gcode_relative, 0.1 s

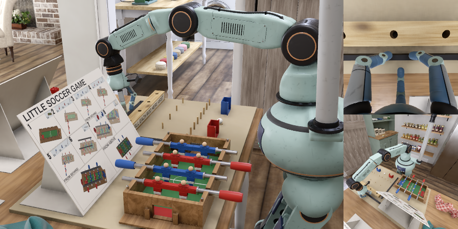R 627 -144 54, -19 1 -98, 53 85 -9, 43, tips 0 -30 146, 25 15 146, -25 15 146. Base. Camera 38 1245 661, 25 -89 -39, -96 -27 -2

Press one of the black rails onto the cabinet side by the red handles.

G91 G1 X-1.2 Y0.2 Z-6.8 A0.3 B-0.4 C0.0 S38.7
M100 (thumb) 0.0 3.4 0.3
M100 (index) -3.4 -2.4 -0.1
M100 (middle) 4.4 -2.1 0.3
